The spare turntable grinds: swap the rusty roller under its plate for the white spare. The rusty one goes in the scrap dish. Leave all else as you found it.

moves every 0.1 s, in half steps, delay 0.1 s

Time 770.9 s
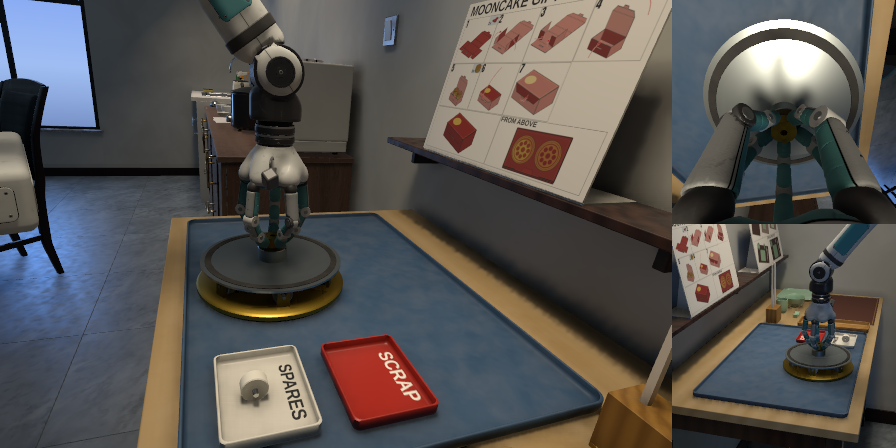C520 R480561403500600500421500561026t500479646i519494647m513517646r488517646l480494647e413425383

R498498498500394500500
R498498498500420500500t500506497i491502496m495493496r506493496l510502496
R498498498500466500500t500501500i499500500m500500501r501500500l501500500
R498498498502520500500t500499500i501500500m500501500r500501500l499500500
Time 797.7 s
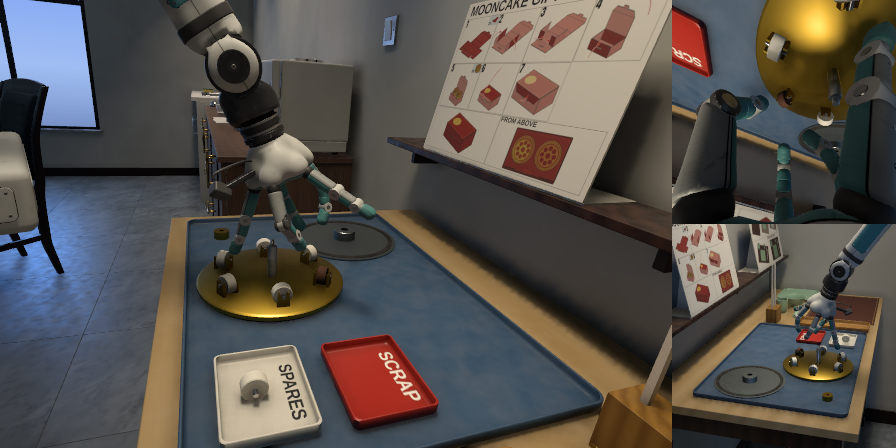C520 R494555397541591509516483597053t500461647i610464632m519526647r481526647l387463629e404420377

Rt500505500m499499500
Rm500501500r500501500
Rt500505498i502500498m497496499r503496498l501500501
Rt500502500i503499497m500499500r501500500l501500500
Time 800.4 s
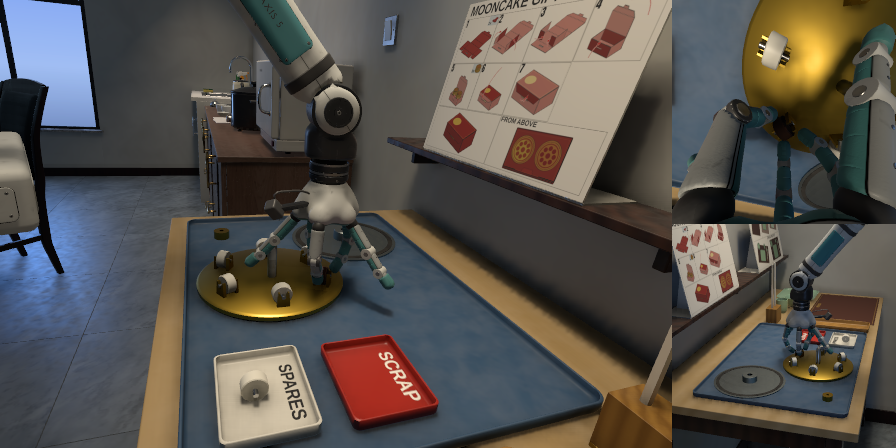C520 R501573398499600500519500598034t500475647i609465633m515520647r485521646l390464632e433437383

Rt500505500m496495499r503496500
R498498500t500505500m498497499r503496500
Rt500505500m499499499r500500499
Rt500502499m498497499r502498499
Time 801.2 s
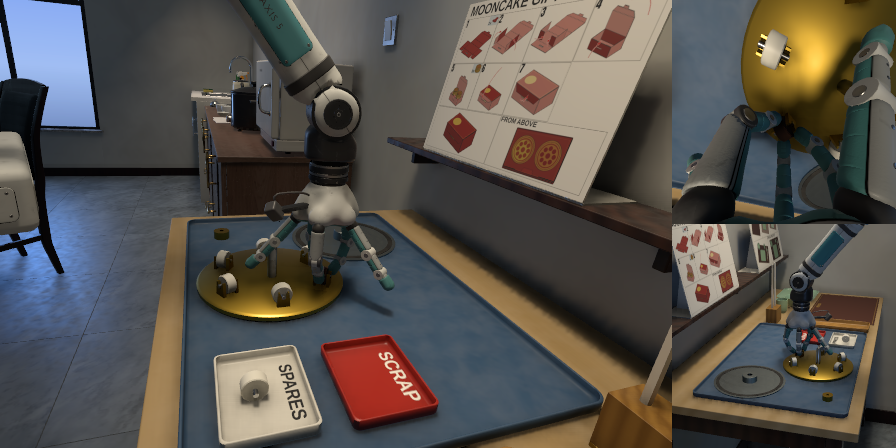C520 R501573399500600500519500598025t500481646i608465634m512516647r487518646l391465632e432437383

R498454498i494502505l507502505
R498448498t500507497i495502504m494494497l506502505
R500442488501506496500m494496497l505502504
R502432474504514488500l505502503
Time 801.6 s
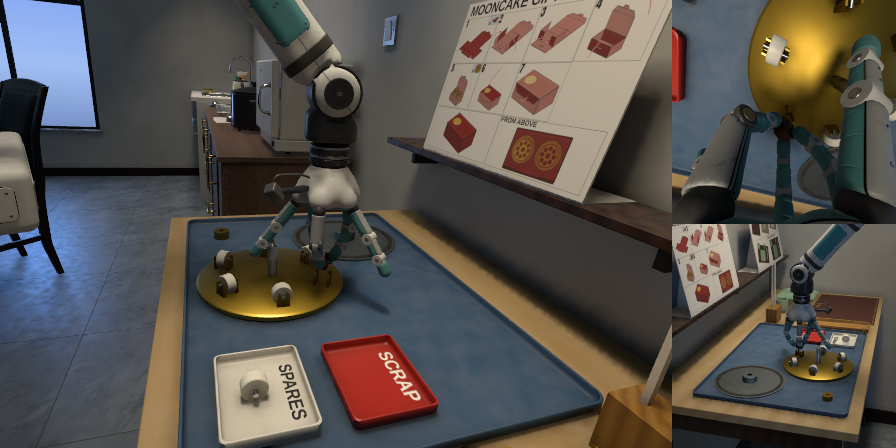C520 R501564398500600500519500598023t500482646i602467639m512514646r487517646l399467639e426432382

R507440444506530477500i499500501m494497497r507493496l502500501
R514458413507546467500
R519482392510556463500l503501501
R520496384510558463500
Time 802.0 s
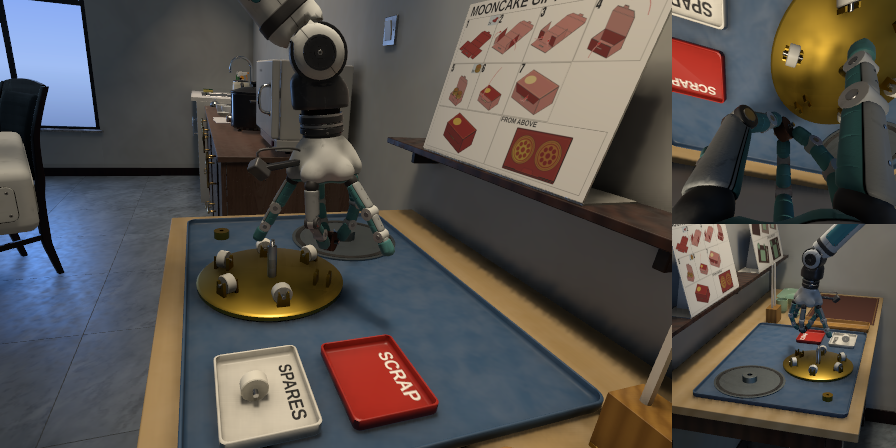C520 R505553385519598502543490590023t500482646i600468640m512514646r486517647l402468641e415425374

R520510384511560467500l504502502
R522522388512560476500i499500500m493497497l505502503
R519530402512560486500
R517532420515556492500i498501501l504501502
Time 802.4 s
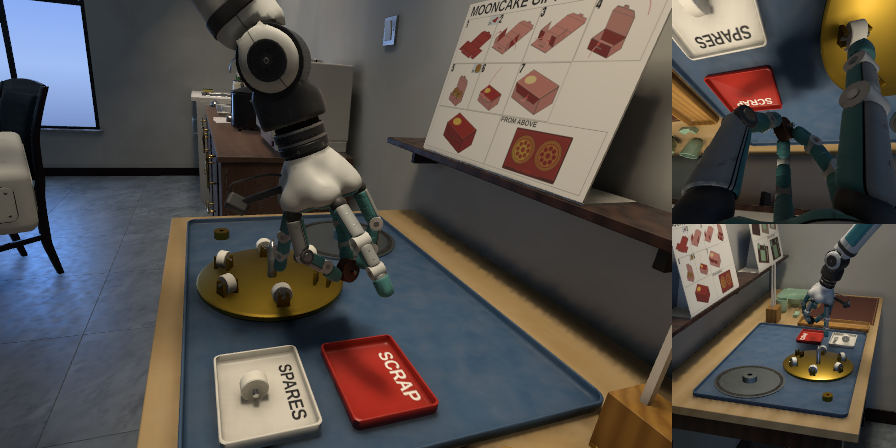C520 R510556361539592498573471562023t500482646i599468641m511515646r486517647l407470644e416425367

R511524445515546496500i496502503
R505516466510532500500i495502503m494498497r508493495
R501506482504518499500
R499502494i499500500m493498498
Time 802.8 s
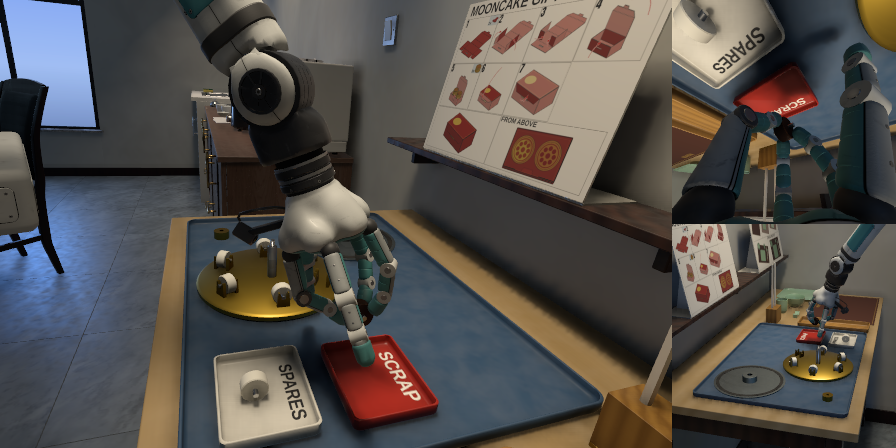C520 R513561350540592494587465535023t500482646i595470643m511515646r486517647l411471645e420428364

Ri499500500
Ri498500501
hold
Ri497501501
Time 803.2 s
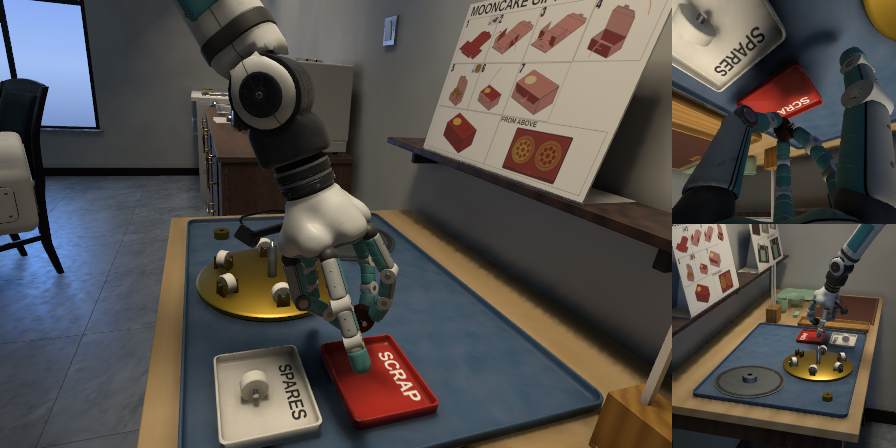C520 R513561350540591494587464533023t500482646i592470644m511515647r486518647l411471645e420428364

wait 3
Ri499500500r509492495
hold
hold
R510506498502500512500
R523516494504500527500
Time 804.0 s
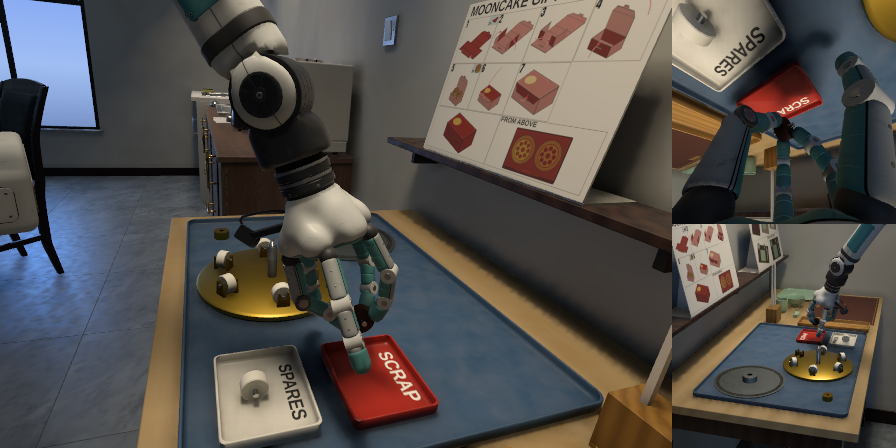C520 R513562350537593494588467533023t500482646i589471645m511515647r486518647l411471645e422429364

R532524491506500539500t499506497r510492494
R530526490507500544500
R521528493508500542500
R513532496507500533500
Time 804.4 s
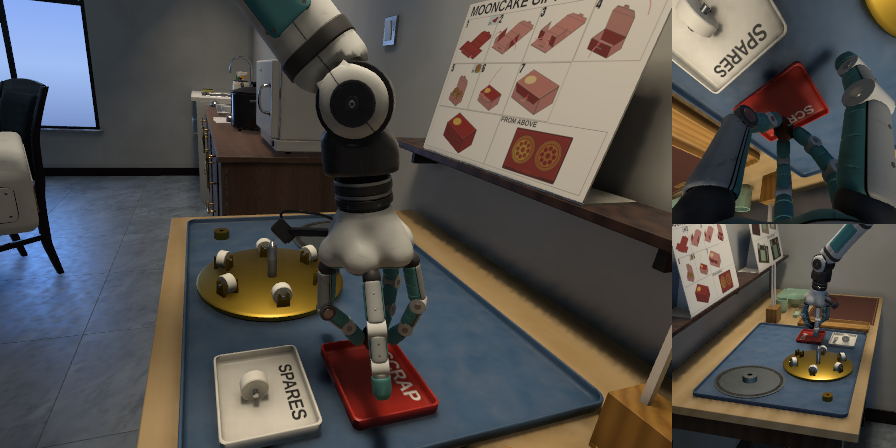C520 R519568348508600499594493532023t500482646i589471645m511515647r486518647l411471645e436440362

R504532499503500519500
R500530500
R498522502
R496518501t500504498m495498498r508494496
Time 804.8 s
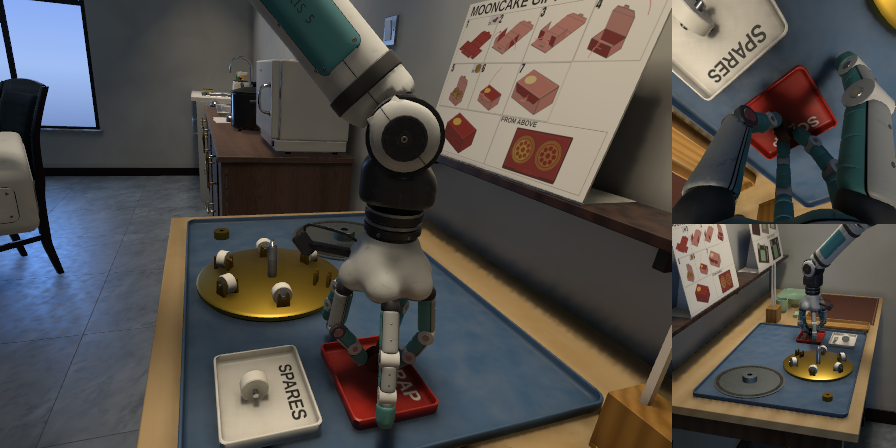C520 R519574348500600500595501532023t500482646i589471645m511515647r486518647l411471645e442446361

R496510499t500501499m498499499r503498498
R498502500500502500500t500499500m500501500r500501500
Rm500501500
Rt500499500m500501500r500501500
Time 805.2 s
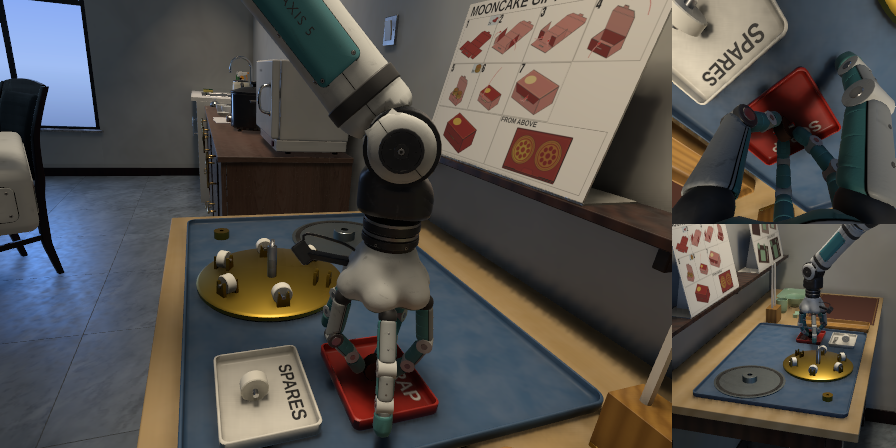C520 R519576348499600500595501532026t500481646i589471645m512516647r485519647l411471645e443447360

Rt500499500m500501500r500501500
Rt500496500i503499499m502504500r499502500l497499499
Rt500493500i510497495m505508499r496506499l490497495
Rt500492500i513496492l487496492
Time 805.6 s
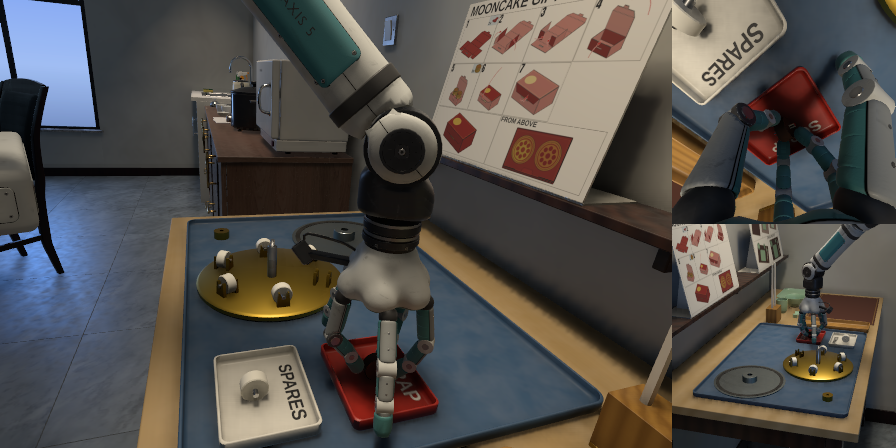C520 R519576348499600500595501532033t500477646i592470643m514519647r484521647l407470644e443447360

Ri513496492m503505500r498504500l488496492
Ri511496492r500501500l490496492
Ri508497494r501499500l490496492
R498490500t500500501i507498494l492497493
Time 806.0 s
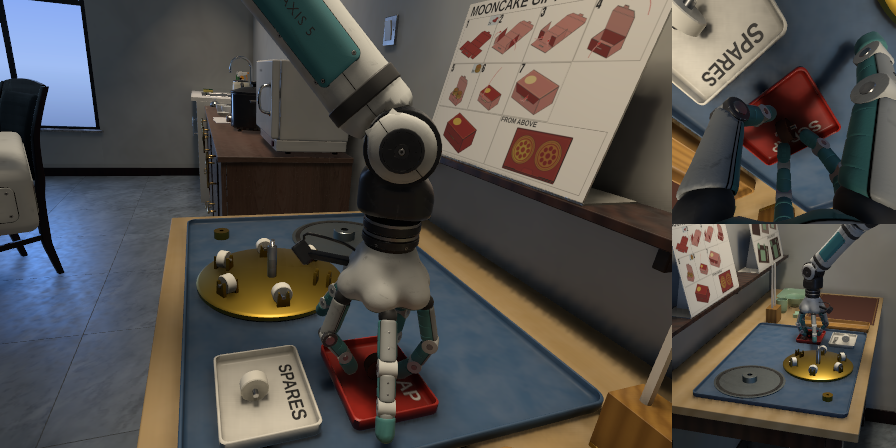C520 R519576348499600500595501532043t500471646i606465634m517524647r482524646l393465634e443447360

R498476500i505499496r501499500
R496466499i504499497l498500498
R494464499l496499497
R488460498498498490500i502499499l496499496
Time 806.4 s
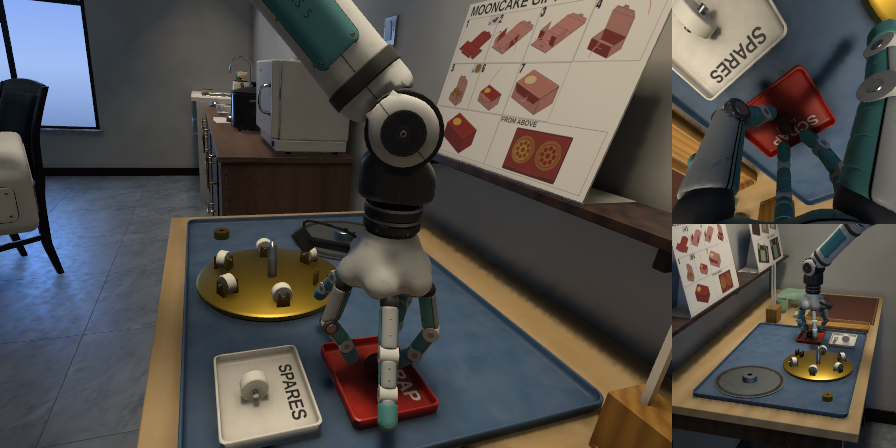C520 R519570348500600500595501532042t500471647i612464630m517524647r483523646l390464631e440444361

R477450494494494473500l498499498
R453452489492490460500l499500499
R430466481487486455500
R415482475484482459500i501500499
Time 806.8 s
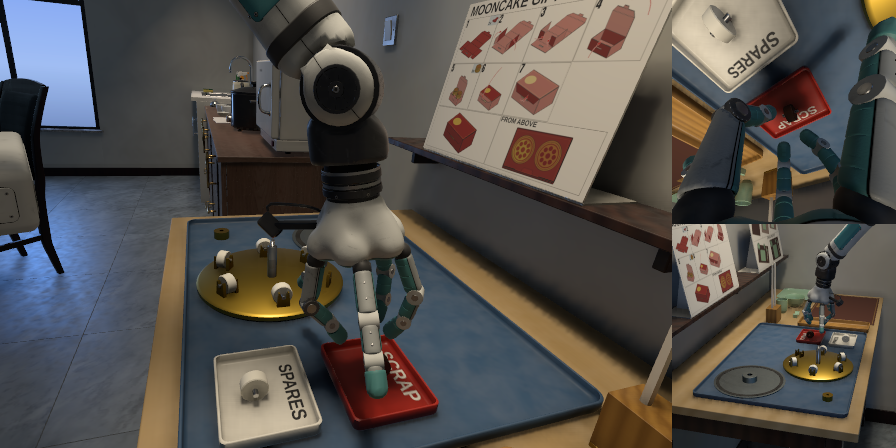C520 R511562345525597495590479539042t500472647i612463630m517524647r483523646l387463629e424430362

R405502473487480480500
R404520469490480502500
R423528472498480528500
R447528479505480545500
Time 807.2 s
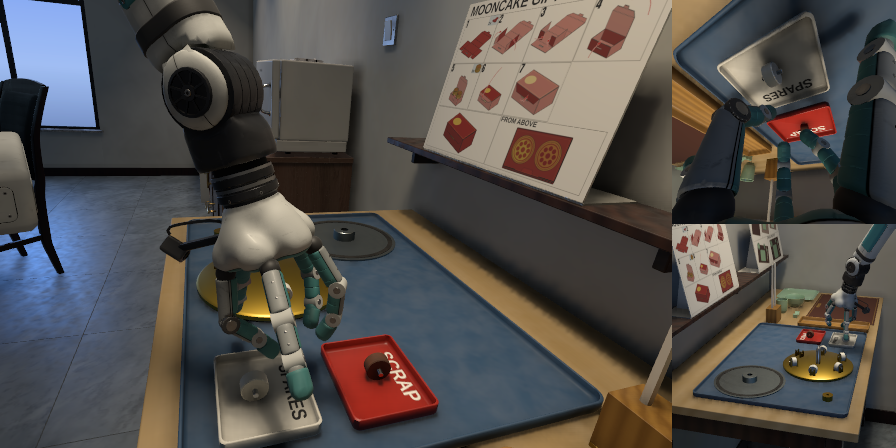C520 R492564339528596493582480553042t500471647i611464631m517524647r483523646l387463629e414425361

R470520487510484550500
R483514491510488542500
R493504495506494523500
R496500499
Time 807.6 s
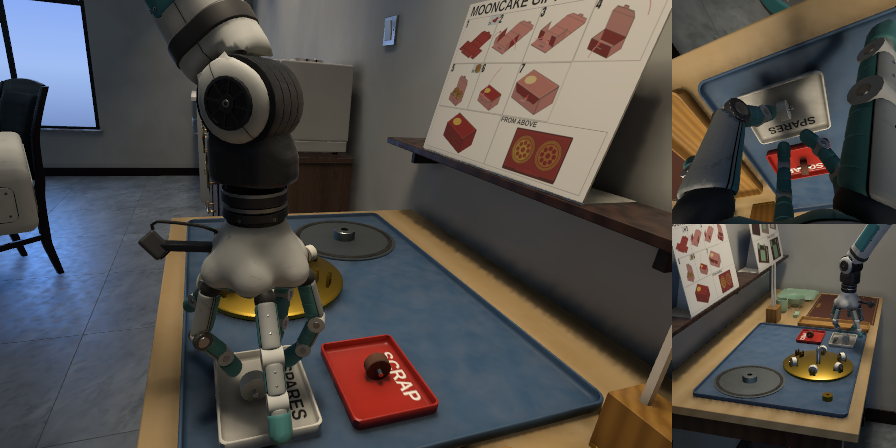C520 R487568337500600500580500560042t500471647i611464631m517524647r483523646l387463629e422430357

hold
hold
hold
R491514509500502500500
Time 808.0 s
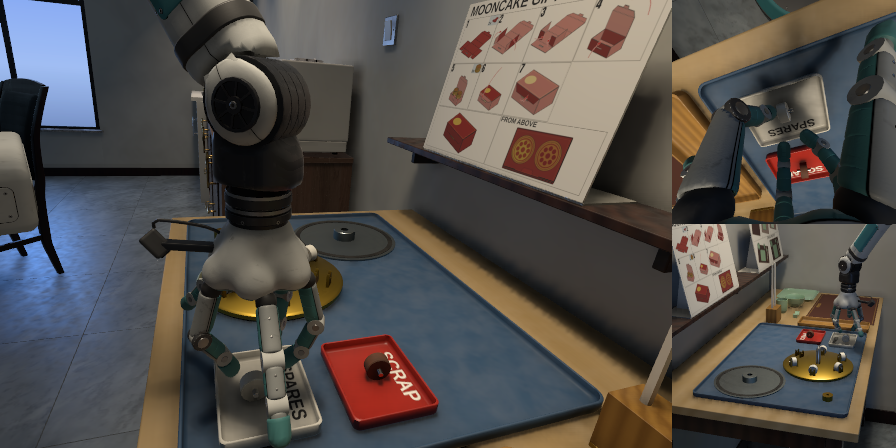C520 R487568337500600500580500560042t500471647i611464631m517524647r483523646l387463629e422430357

R485528516
R488532514
R495526505t500502500m499498500r501499500
R496520499t500506500m497496500r503496500
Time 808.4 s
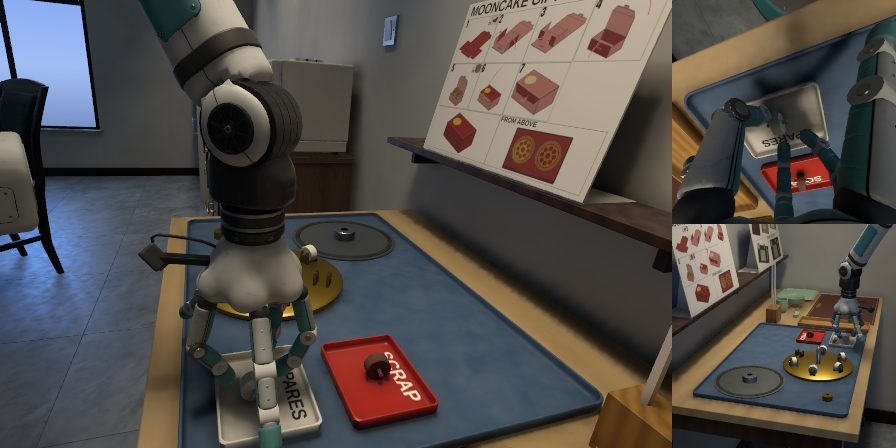C520 R485574339500600500581500559041t500472647i611464631m517524647r483523646l387463629e424431357

R498514500m497496500
Rt500505500m497496500r503496500
Rt500502499m499499499r501499499
Rt500505497i500500499m498496498r502497498l502501502
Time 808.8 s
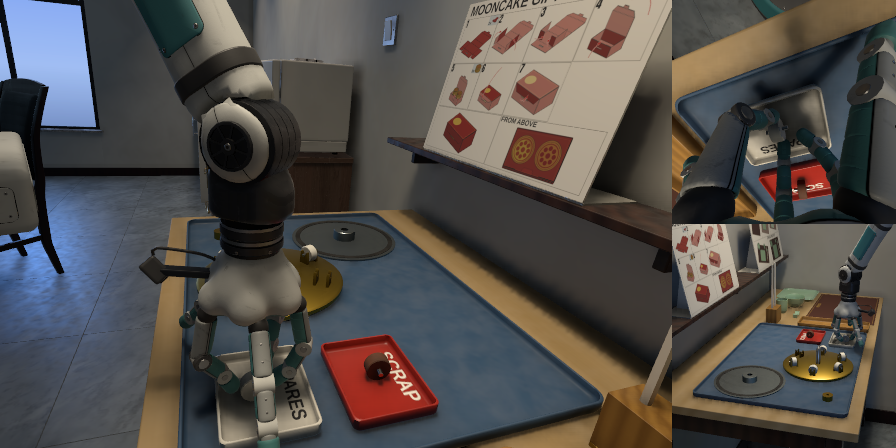C520 R485576339500600500581500559030t500478647i611464631m514519647r486519646l387463629e426432357

Rt500501500i502499498m499498500r501498500l500500501
Rt500503500i502500498m499498500r501498500l501500501
Rt500505498i500500499m498497499r503496498l504501503
Rt500508496i496501504m496495497r504494497l507502506
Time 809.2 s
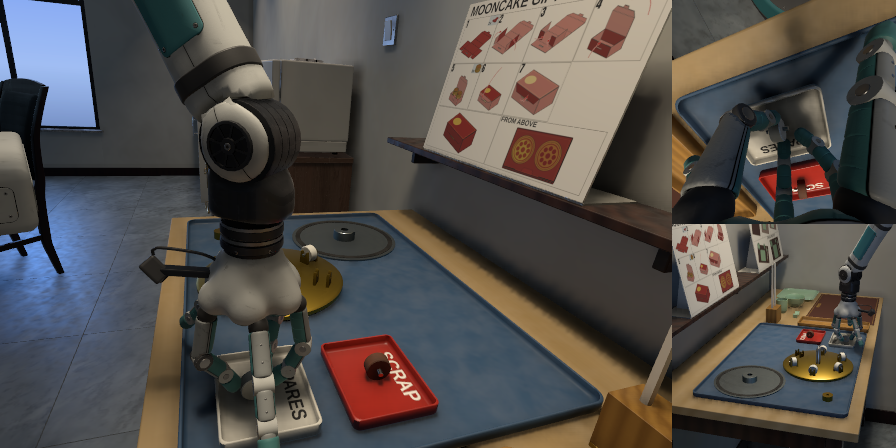C520 R485576339500600500581500559027t500480646i610465632m512517646r486519646l390464632e426432357

Rt500506497i494502505m497497498l507502506
R498496500i494502504l505501504
R498476500i495502504m500499500r503493497l503501502
R498452500498500498500i494502504l503501502
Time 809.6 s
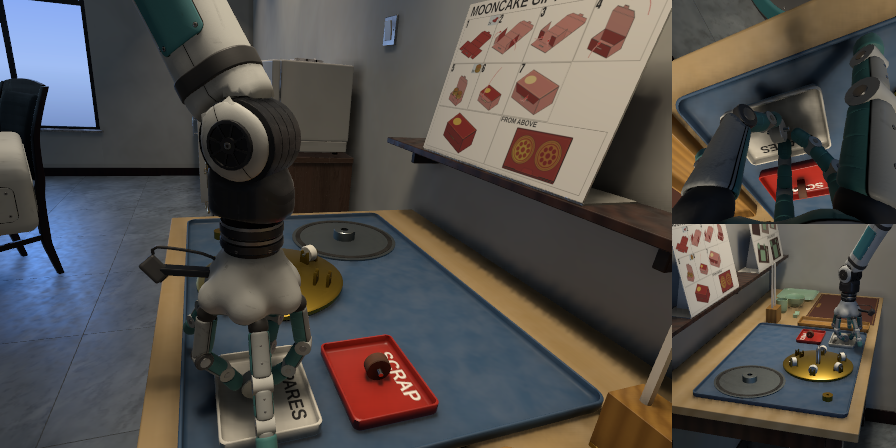C520 R485574339500600500581500559023t500481646i602467638m510514644r487519646l398467639e425432357

R498428500495496491500i494502504
R497414508493490481500t500504498i496501502l503501502
R503408531490478470500i497501502m500501500l503501502
R513416559488468462500t500503499i497501502r502494498
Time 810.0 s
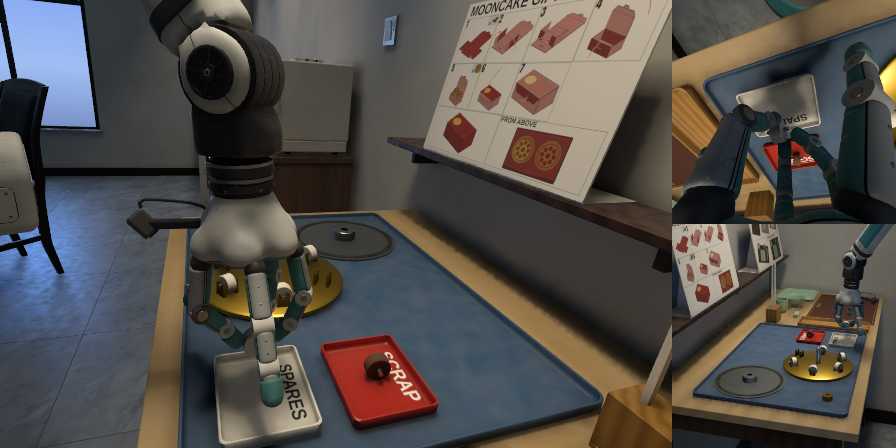C520 R486558342513599496575492566023t500481646i597469641m510513644r487519646l401468641e409422363

R523446587486460457500
R530478606488456460500i499500500m501501501
R535496613490454470500i501500499r502495498l499500499
R537500615492454485500t500503499m501501501
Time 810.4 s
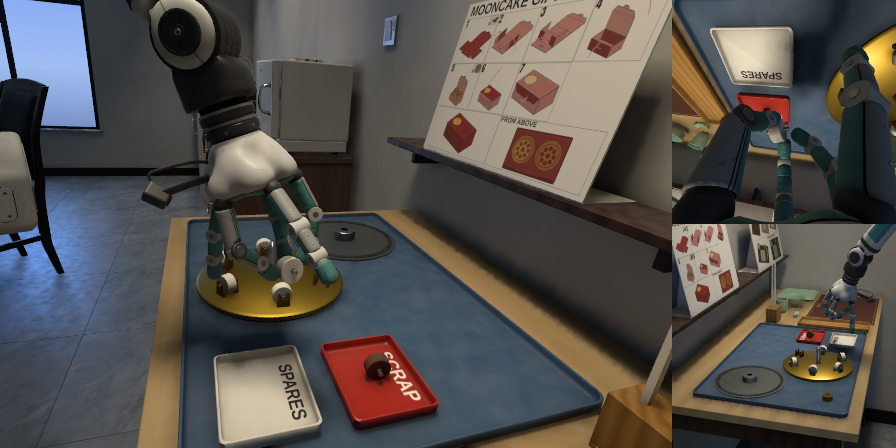C520 R492550363541591496547482586024t500480646i595469643m511514645r487519646l403468641e398418370

R537500615492454497500t500502500i502499498m501502501r501496499l498499498
R538502617493454509500t500501500i504498497r501497499
R540504618490452523500i506498496m501502501l496499497
R539512611490454537500t500501499i507498495m501502501r501498499l495499496
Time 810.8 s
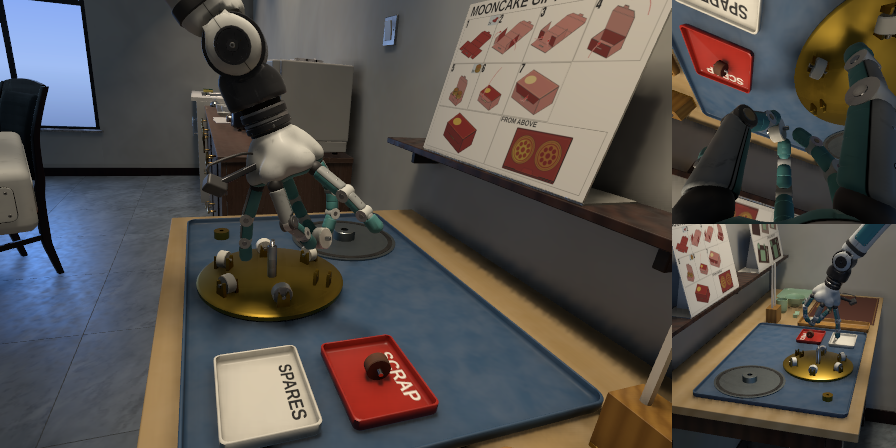C520 R500550387536593504516490598026t500480647i599468640m511516645r487519647l400467639e405421375

R531530584489458543500i507498495l494498496
R522546554489464543500i506498496r500498499l494498496
R512542526490474535500i505498497m501501500r500499499l495498497
R505528507494484525500i504499497l497499498
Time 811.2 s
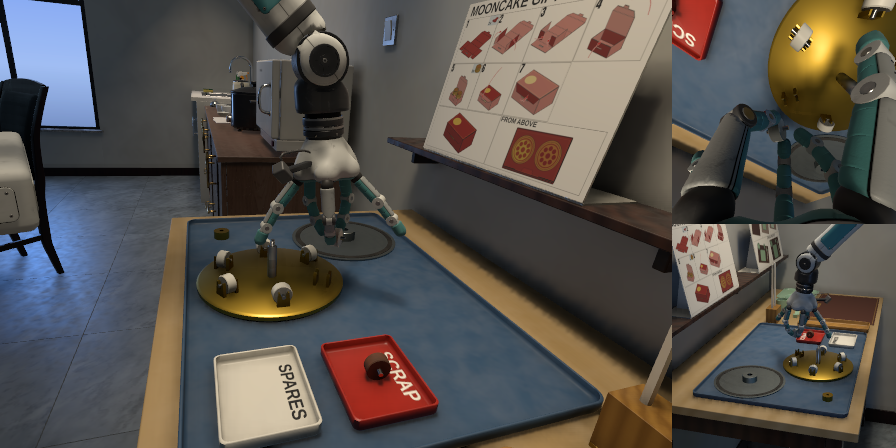C520 R504559401506600501492500600027t500479647i607465634m512517646r486519647l393465634e424431382

R498512498498492514500l498499498
Rt500503499i502500498m499499500r502497499l498500498
Rt500505498i501499499m498497499r503495498l500501500
Ri500499500l502501501
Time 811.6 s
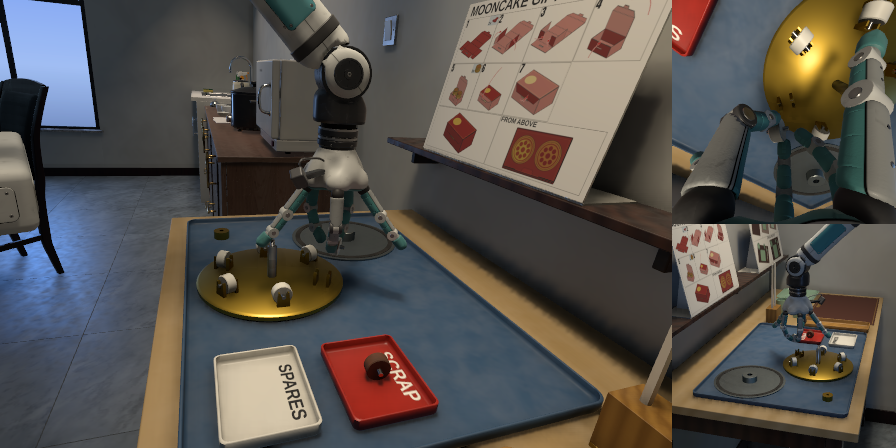C520 R504560401500600500488500599026t500480646i606466635m512517646r487519646l393466635e427433383

Ri499500501l502500502
Rt500502499r502496499
Rm501501501r501497499l498499498
Rt500501500i501500499l497499497
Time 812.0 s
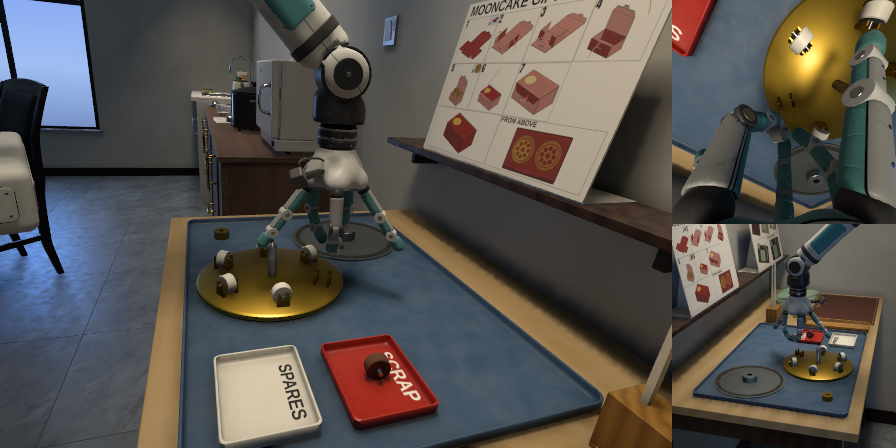C520 R504560401500600500488500599025t500480646i605466636m511515645r487519647l396466637e427433383

Ri503499498
R492504497t500501500i504499497m501501500r501498499l499500499
R487510494500502498500t500501499m501501500l499500499
R485514494501502496500i503499497l498499499
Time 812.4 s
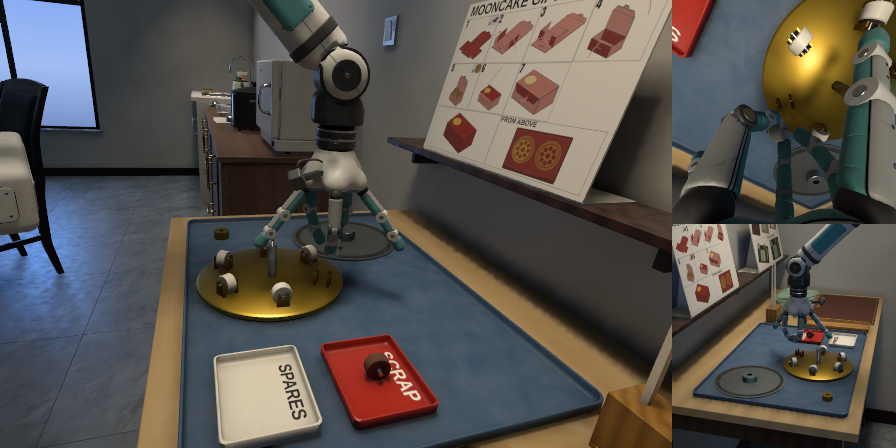C520 R503562400500600500489500599027t500480647i608465634m512517646r487519647l394466635e427433383

R485514494499502496500i502499498l497499498
R483514493498502498500i503499497l498499498
R485514494498502498500r500498499l498500498
R491516495500502498500
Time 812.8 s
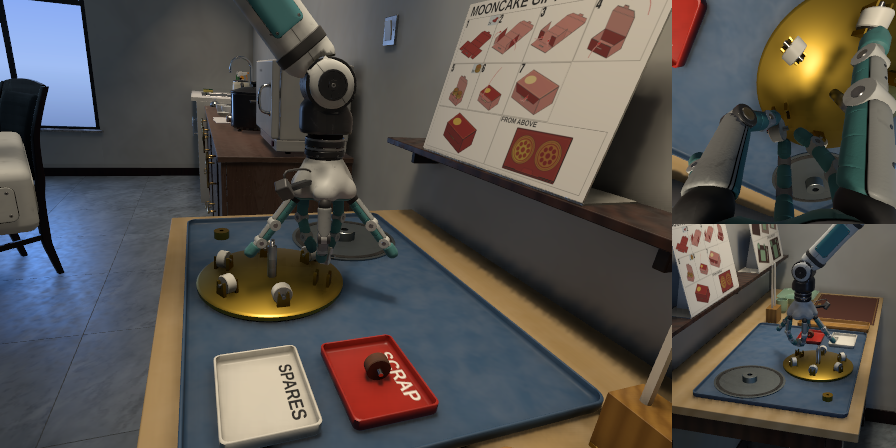C520 R500565399503600499490501600027t500479647i608465634m512517646r487519647l391465633e426432383

R496516497l499500499
R498516498r501498499
R498514500t500502499i502499498r502497499l502500502
R498508500m500499500l503501503
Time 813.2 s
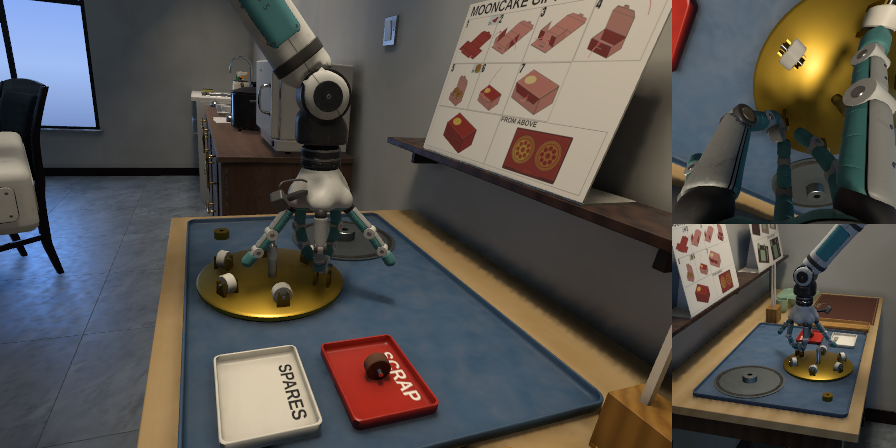C520 R499569399503600499491501600027t500480647i608465634m512517646r486519647l390465632e428433383

R498502500i501500499l504501503
Rl502501502
Rl501500501
Rt500501500m500501500r501498499
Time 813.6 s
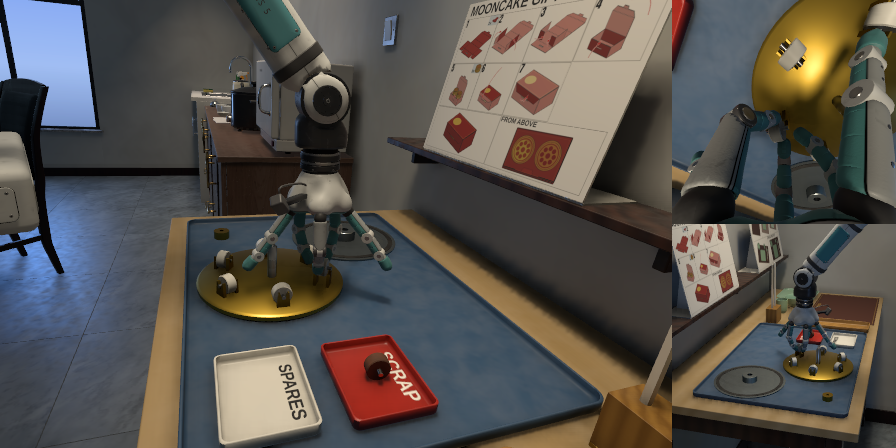C520 R499569399503600499491501600026t500480646i606466636m512516646r487519647l393465634e428434383

R500506498i504499497l498499498
R498514498l497499497
R498518500i505498496
R498516500l496499497
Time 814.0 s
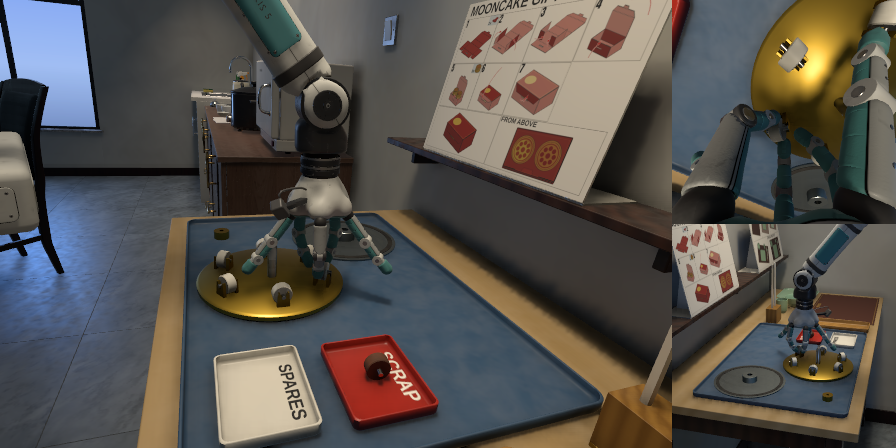C520 R499572399503600499491501600027t500479647i608465633m512517646r487519647l393465635e430435384

R498510500
R498502498
Rl498499498
hold
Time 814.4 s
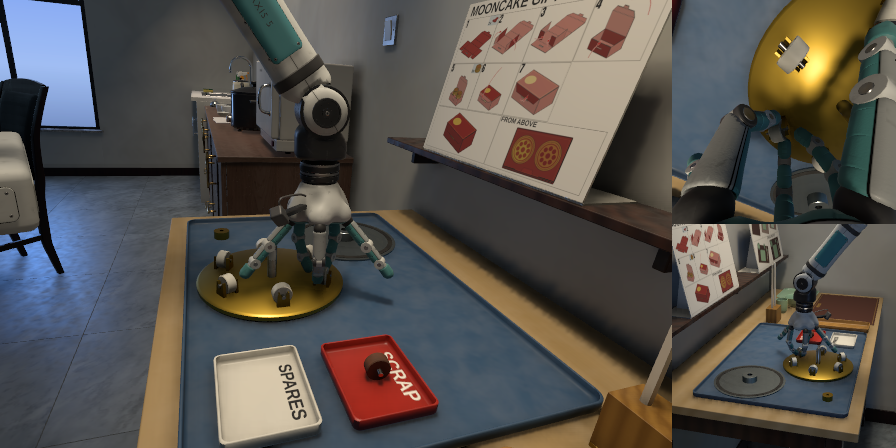C520 R499573399503600499491501600027t500480647i610464631m512517646r487519647l389464631e430435384

Rr500498499
hold
hold
Rr500498500
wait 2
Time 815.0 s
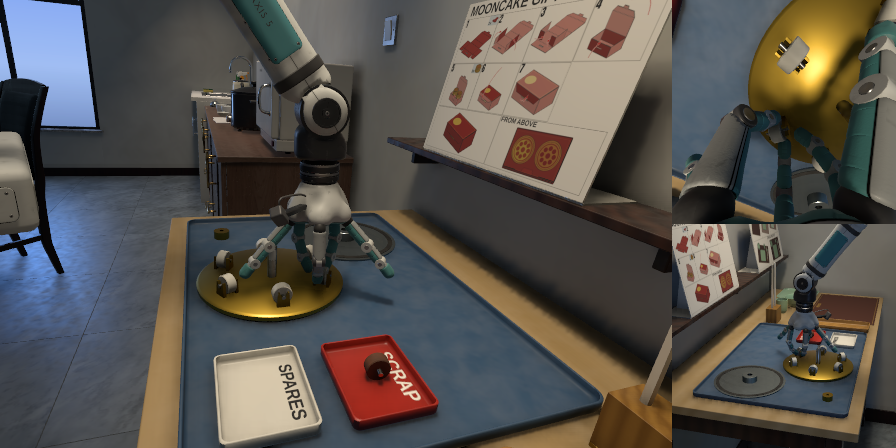C520 R499573399503600499491501600027t500480647i610464631m512517646r486520647l389464631e430435384

R500500498r500499500
R500500498500502500500t500499500r500500499
hold
R498498498m501501500r499501500
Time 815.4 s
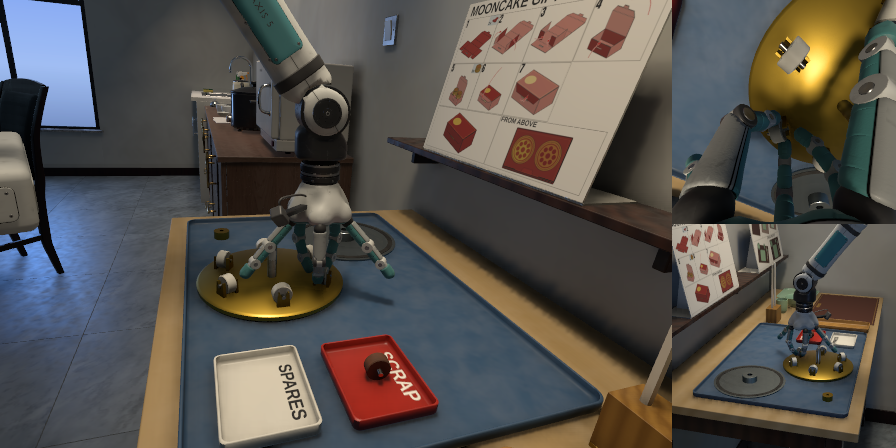C520 R499573399503600499492501600028t500479647i610464631m512517646r487520647l389464631e431436384

Rt500498500m501502500
R498496498m502502500r498501500
R498486500t500495500m503504500r496504500
R498474500500498500500t500492500i501500499m504506501r495506500l499500499
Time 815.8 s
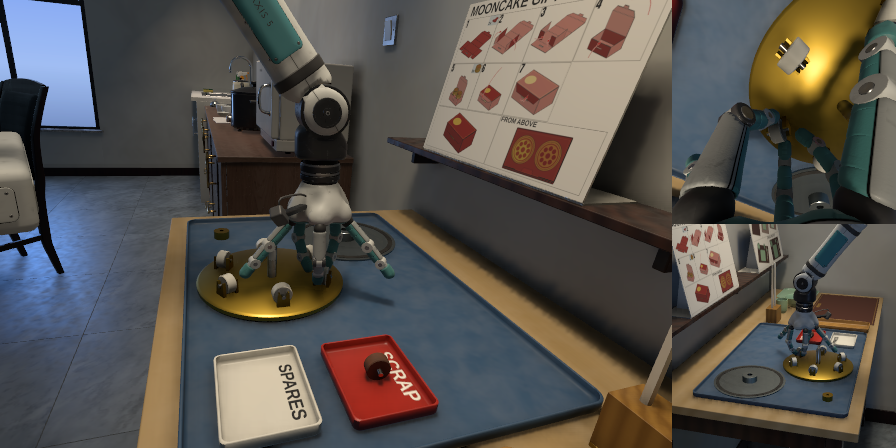C520 R499572399503600499492501600033t500476647i610464631m514519646r485522647l389464631e430435384

R498466500i502500498r497504500
R498464498r499501500
R500456498502500500500m501501500r500499500l499500499
R500448500
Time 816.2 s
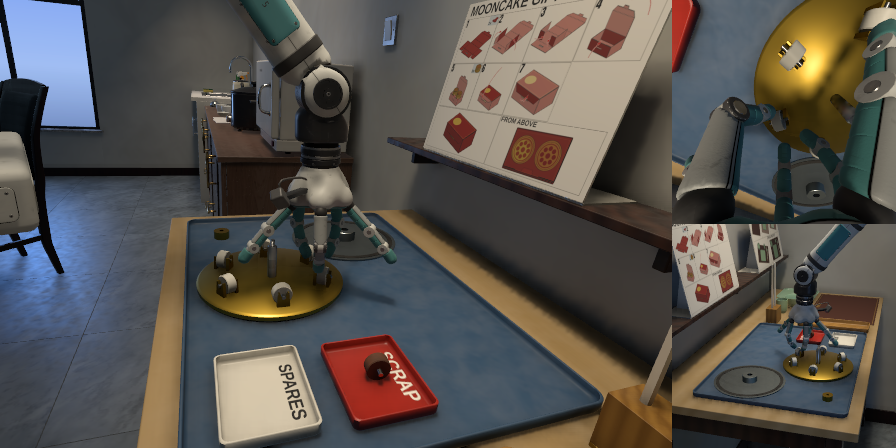C520 R499565399503600500491501600045t500470647i612464630m517524647r482525647l388464630e426432382

R498444500500500502500
R498450500499500504500
R500464498501500504500
R500476498
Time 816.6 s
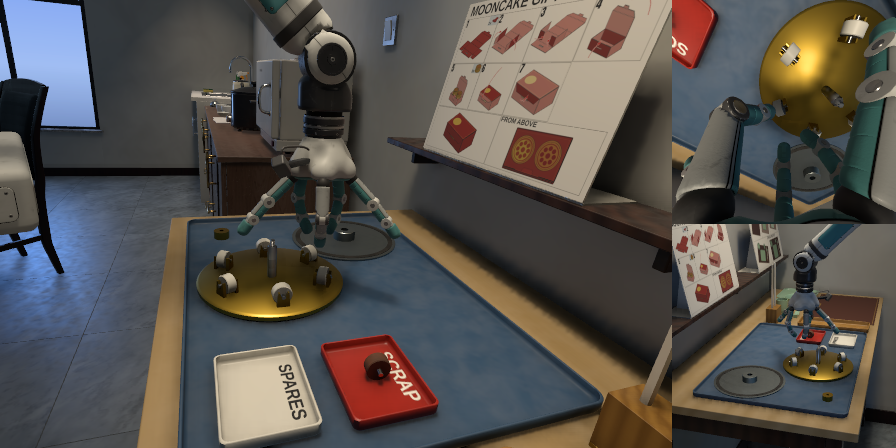C520 R499555399501600500491500600044t500470647i612464629m517524647r482525647l388464630e421429381

R500488498500500502500
hold
R498500500
hold
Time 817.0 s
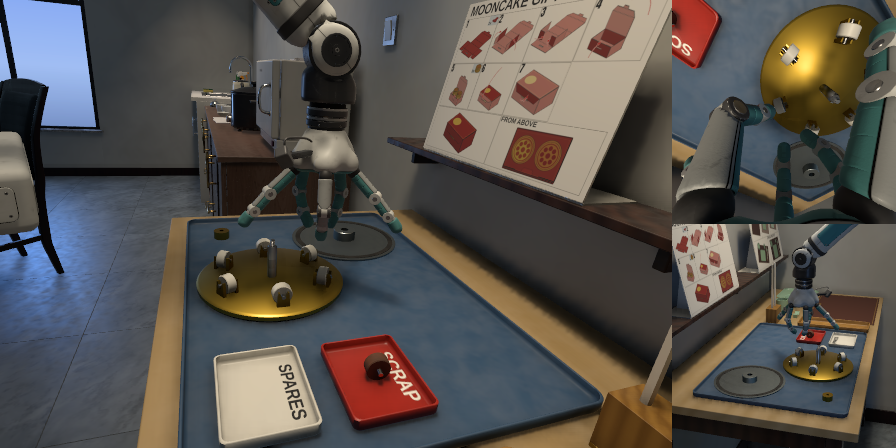C520 R500553399500600500491500600044t500470647i612464629m517524647r482525647l388464630e421429381

hold
Rt500492503i497501503m505507503r495506503l503501503
Rt500474505i488503509m517523505r484522505l512504509
Rt500455503i479506514m528538503r473538503l521507514
Rt500455498i477507514m529540497r471540497l523507514
